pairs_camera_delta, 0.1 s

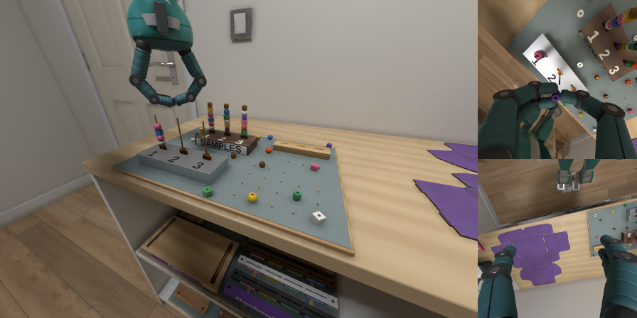R 292 -188 -63, 0 88 48, -83 -27 49, 126, tips 0 -75 146, 12 74 147, -12 74 147. L -121 -99 296, -4 89 46, 92 -15 36, 2, tips 0 12 130, 12 -7 130, -12 -8 131. Base. Head 34 29. Camera 192, 0 -88 -48

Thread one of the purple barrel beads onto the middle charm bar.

R: position x=+0 y=+0 z=+0 index index_x=+0 index_y=+0 index_z=+0 middle middle_x=+0 middle_y=+0 middle_z=+0 | L: position x=+3 y=+6 z=+6 rotation rx=+0.0 ry=+0.1 rz=-0.2 grip=-2 thumb thumb_x=+0 thumb_y=-1 thumb_z=-1 index index_x=+0 index_y=+1 index_z=-1 middle middle_x=+0 middle_y=+2 middle_z=-1
